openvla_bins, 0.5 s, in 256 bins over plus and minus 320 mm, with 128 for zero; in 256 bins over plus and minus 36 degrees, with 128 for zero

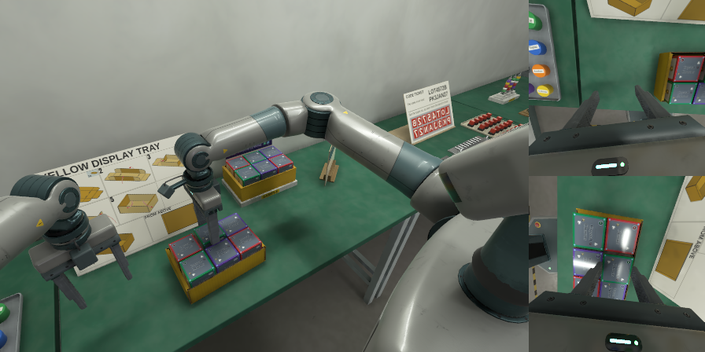R -156 151 777, 0 79 61, -58 -50 65, 67. L -344 239 601, 0 79 61, 72 -42 54, 84. Base. Camera 1503, 0 -79 -61

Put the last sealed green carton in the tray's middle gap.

128 129 129 128 128 128 131 128 128 128 128 128 128 168 128 128 128
